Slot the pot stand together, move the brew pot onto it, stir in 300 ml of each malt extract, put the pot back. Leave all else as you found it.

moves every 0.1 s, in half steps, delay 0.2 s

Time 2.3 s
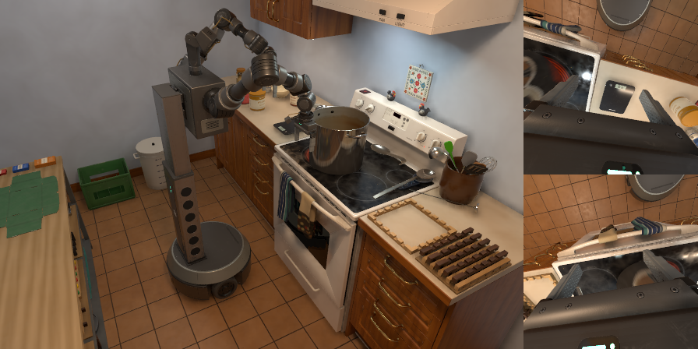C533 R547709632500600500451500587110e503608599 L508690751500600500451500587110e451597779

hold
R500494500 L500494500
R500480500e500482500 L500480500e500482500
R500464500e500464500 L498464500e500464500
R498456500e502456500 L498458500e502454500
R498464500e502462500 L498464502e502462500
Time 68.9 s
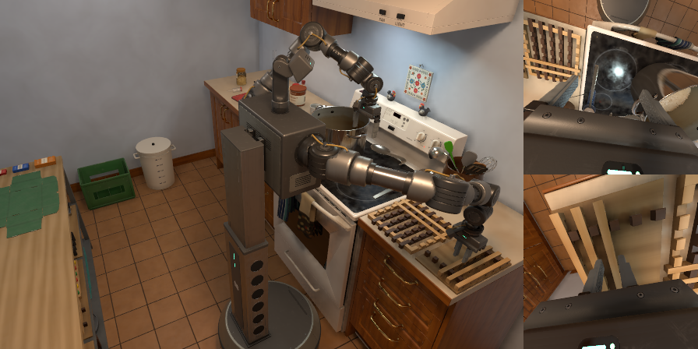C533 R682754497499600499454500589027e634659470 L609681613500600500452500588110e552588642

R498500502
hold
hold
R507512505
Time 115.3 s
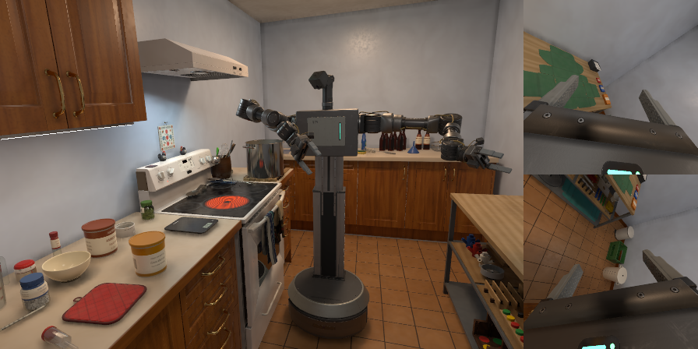C513 R556568572547562437523422442109e484510663 L734569537546511412433440457110e745540652

B549500498
B554500499
B559500498
B562500498
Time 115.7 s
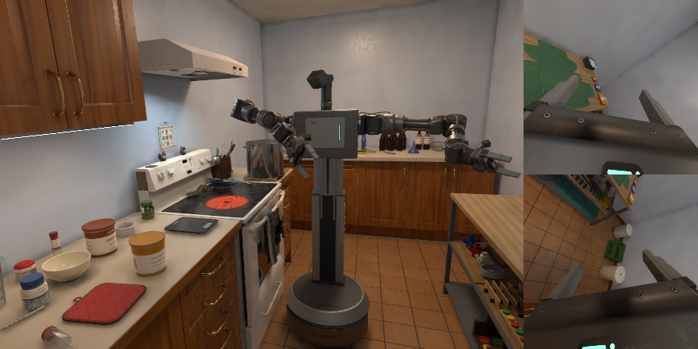C513 R550568554546561436523422442109e479510647 L727568518545511412432440458110e739540634

B566500498
B569500498
B570500498
B572500498
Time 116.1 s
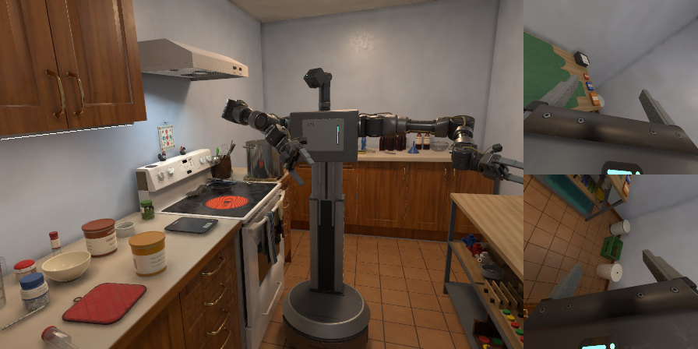C513 R541569527546562436523422441109e471510622 L718569491545511411432440458110e731540608

B573500498
B574500497
B574500497
B571500498
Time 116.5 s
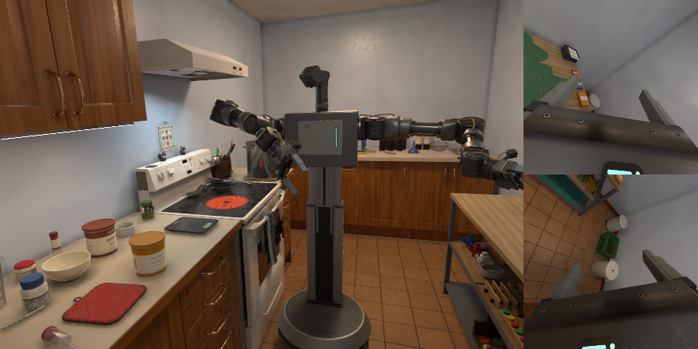C513 R531569498546562436522422441109e461510593 L708569461544511411432440458110e721540578

B569500498
B568500498
B564500498
B561500498
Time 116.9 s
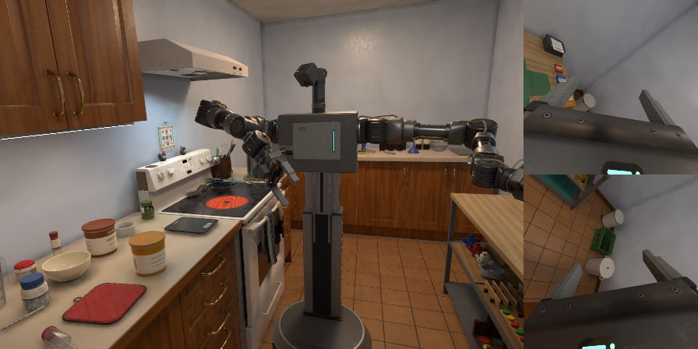C513 R520569469545562436522422441109e451510564 L697569430544512411432440459110e711540547

B557500498
B552500498
B547500499
B540500499
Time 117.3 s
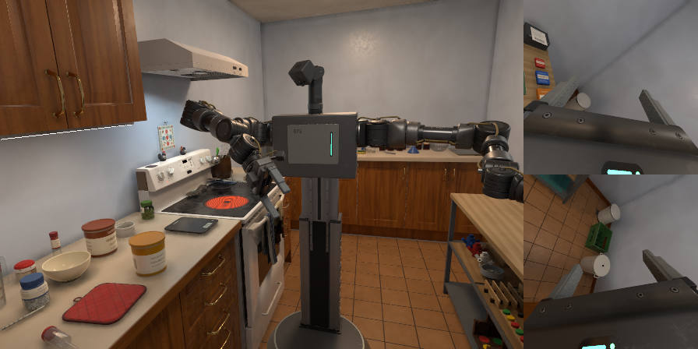C513 R511569444545562436522422441109e442510540 L688569405543512411431440459110e702540521

B535500499
B528500499
B522500499
B515500500
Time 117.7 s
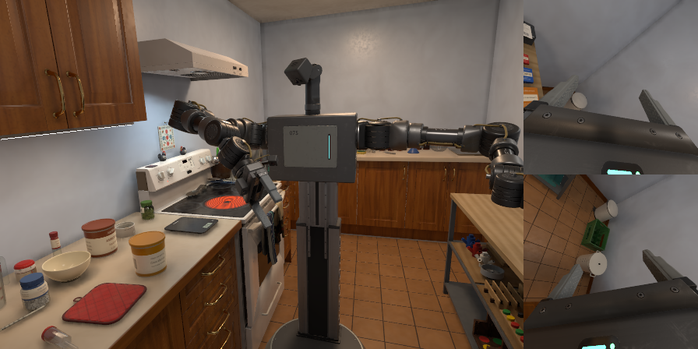C513 R505569429545562435521422441109e437510523 L682569389543512410431440459110e697540504

B508500500
B502500499
B500500493
B500500484
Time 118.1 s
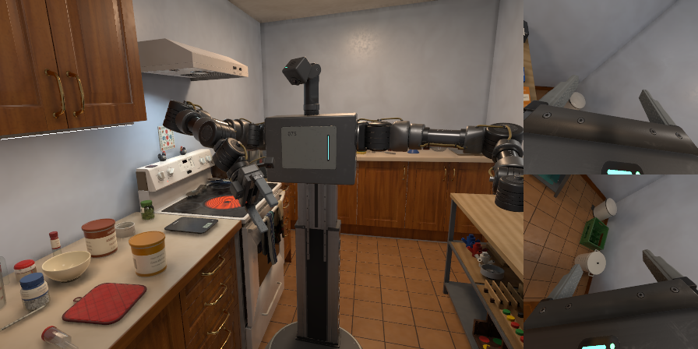C513 R503569423545562435521422441109e434510517 L679569383543512410431440459110e694540497

B500500473
R493502498 L492500496 B500500464
L492500496 B500500456
L494498499 B500500449
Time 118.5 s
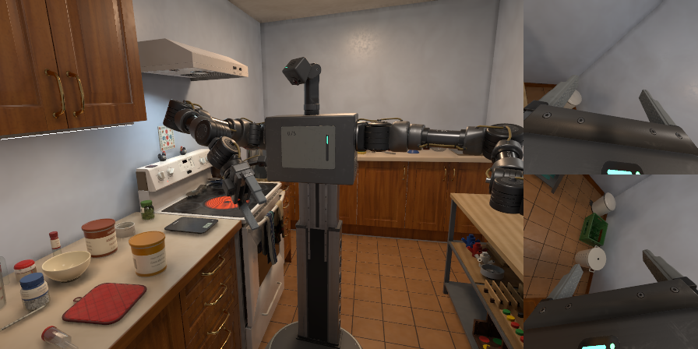C513 R495569428541562433518422440109e431510522 L668569377537512408429440464110e690540491

R498498504 B500500442
L500498503 B500500435
L498498501500502500500 B500500430
L496500501 B500500425
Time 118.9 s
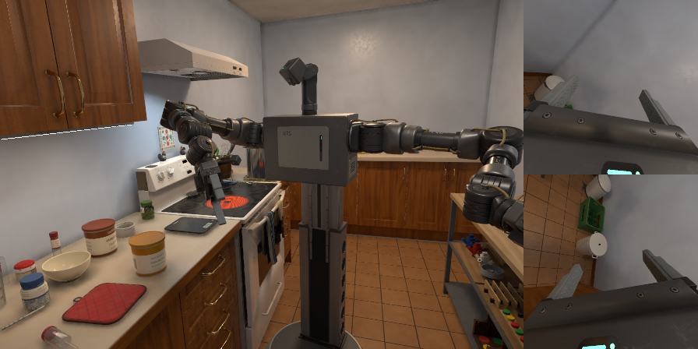C513 R470569440530562427508422438109e423510542 L633569362522512403424440475110e674540472

L496498501 B500500421
B500500419
R500498503 B500500417
B500500418
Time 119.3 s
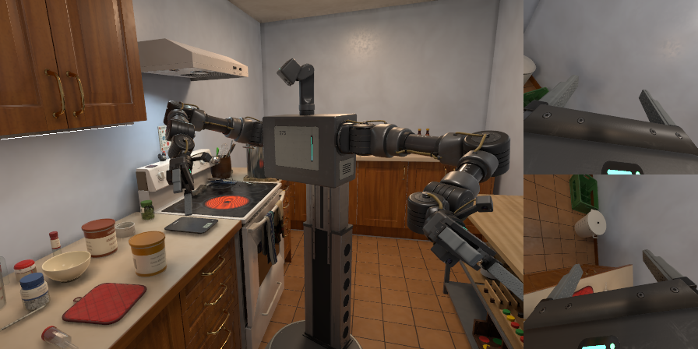C513 R439569463513562422494422437109e417510572 L580569350499512401420440494110e647540449

B500500418
R501500502 B500500419
B500500423
B500500425
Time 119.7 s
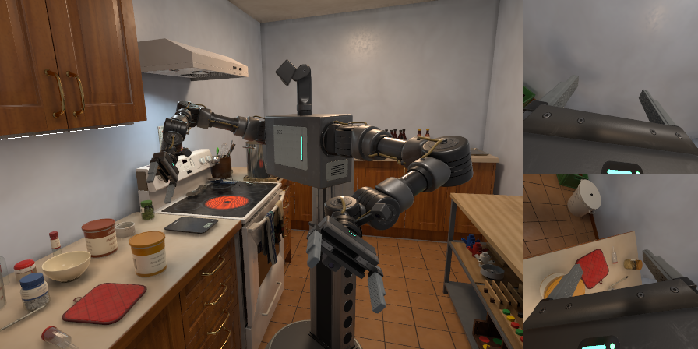C513 R413569496493562422479422441109e419510607 L522569352475512404421440513110e611540431

B500500431
L503500500 B500500435
B500500442
R502498499 B500500449
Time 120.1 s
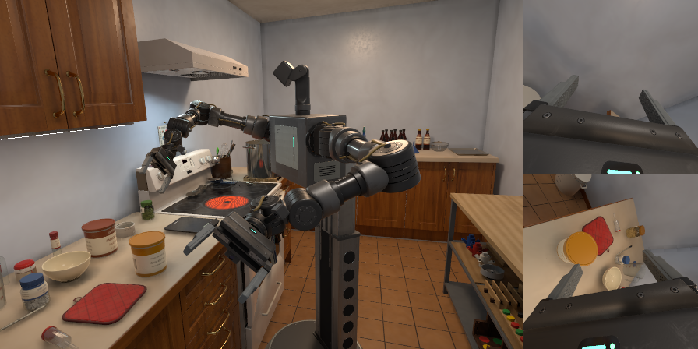C513 R398569529476562425466422447109e427510638 L473569365455512412426440530110e576540423

L503500498 B500500458
R502498496 B501500465
R502500496 L505500496 B501500474
B500500483
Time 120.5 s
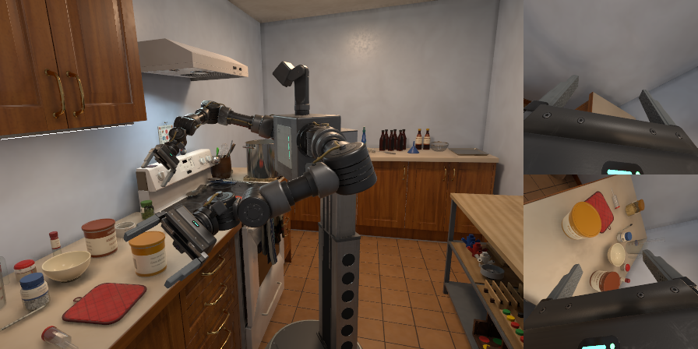C513 R391569553466562429459422452109e437510657 L443569379442512419431440540110e551540422

R500500497 L505500496500498500500 B499500492
hold
R503498498
hold
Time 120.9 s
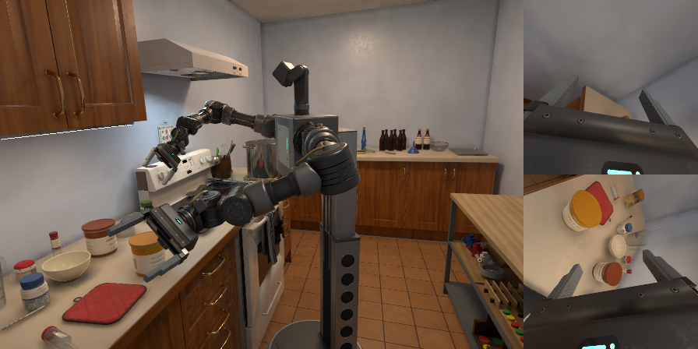C513 R390569560463562431457422454109e441510663 L434569384440512421433440543110e542540423

hold
hold
L500500503
hold
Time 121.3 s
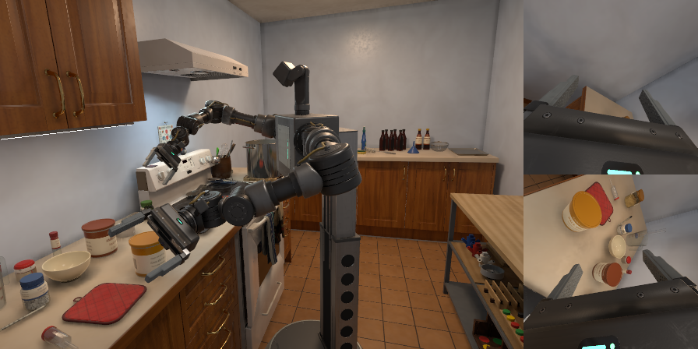C513 R390569559463562431457422454109e441510663 L435569384440512421433440543110e542540423

hold
hold
hold
R502508496496502495500 L491506512503504500497
R506518491493506490500 L482516526507508502500
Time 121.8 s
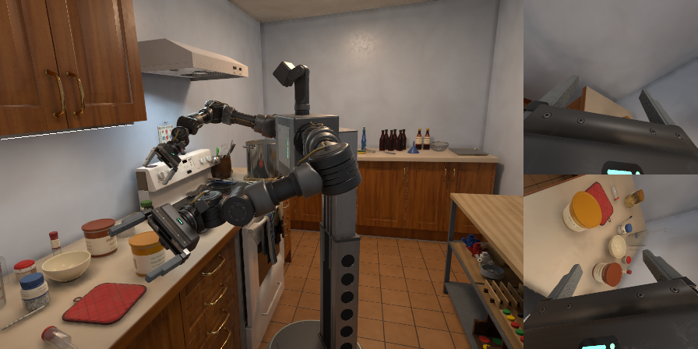C513 R391569559463562431457422454109e441510663 L435569384440512421433440543110e542540423

R510534483487512482500 L465530546512516506500
R515548476479516476500 L451542564516524508478
R519566468472522466500 L438554587522532509500
R523580460466526458500 L429564609527538510478
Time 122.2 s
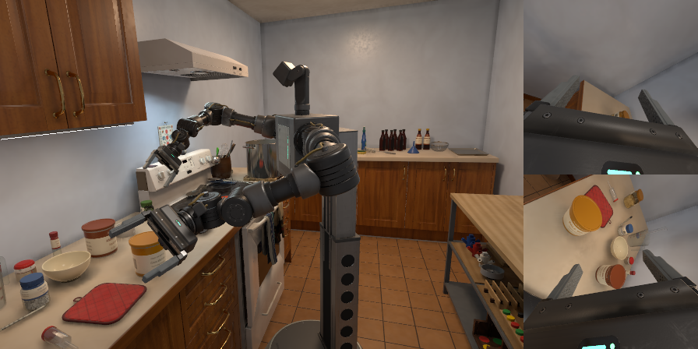C513 R392572557464561429450423460109e440514663 L431572389435514425436437544107e540541423

R527594452461532452500 L428570624531542512500
R530602450459536448500 L434572632534546512484e459520508
R532610446458540447500 L445570639536550511500e457520510
R532610443459540448500 L455564644537552510483e463524510
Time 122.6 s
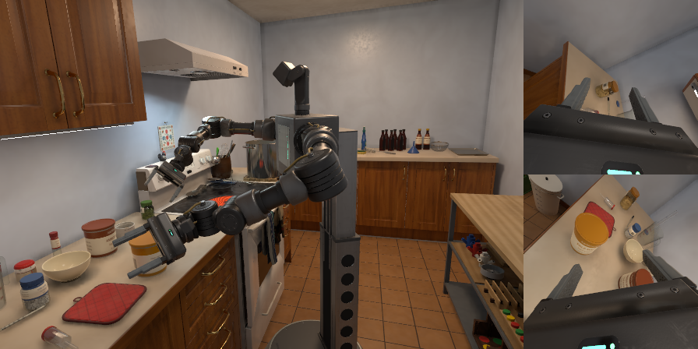C513 R396588549466553422425435488109e437533661 L418584410418520447453424545070e533544424

R531610444461540452500 L469564648538552511500e462534513
R529606448465540456500 L481560652538554511492e464540515
R523594450470538463500 L492554656538556511500e463542518
R515580454474534469500 L503550658536556511500e461548522
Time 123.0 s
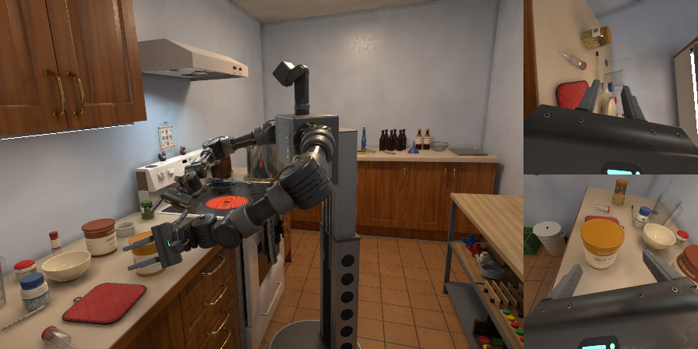C513 R402610538461543419409469527109e439561654 L408599439404523485473411536039e525549426

R504560459482526479500 L515546654536554511500e464556525
R497542462489518488500 L523542648533550510500e462558529
R489526468494510495500 L526534628530544510500e463554530
R485516474 L523526603523534508500
